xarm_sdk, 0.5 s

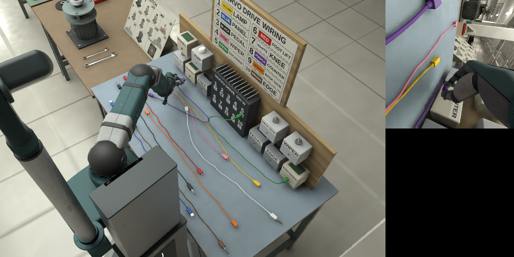R 455 -639 856, -12 -81 -58, 99 -16 2, 3, tips 15 33 125, 16 59 125, 7 45 63. Base. Camera -527 183 2158, 44 -40 -80, -68 -73 0
arm.set_servo_cartesian([455.0, -638.6, 856.5, 178.4, 54.8, 79.3])
arm.set_gripper_position(29)
arm.move_thumb(14.8, 33.4, 124.5)
arm.move_index(15.7, 58.8, 125.3)
arm.move_middle(6.7, 44.5, 63.2)
base.move(0.0, 0.0, 0.0)

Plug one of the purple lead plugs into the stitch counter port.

arm.set_servo_cartesian([456.7, -660.0, 857.5, 179.3, 54.0, 79.3])
arm.set_gripper_position(0)
arm.move_thumb(16.8, 50.4, 118.7)
arm.move_index(18.5, 43.4, 119.7)
arm.move_middle(6.6, 44.6, 63.1)
